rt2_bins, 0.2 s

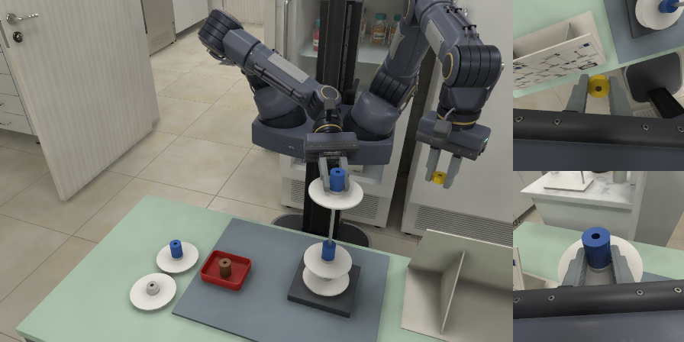R 595 120 318, 87 31 -38, 34 -94 0, 29. L 567 312 356, 0 0 -100, -43 -90 0, 25. Base. Camera 1296 189 824, -78 -27 -56, -32 95 -2

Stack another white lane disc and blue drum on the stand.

0 128 128 124 128 128 128 254 128 128 128 128 128 128 255 128 128 128
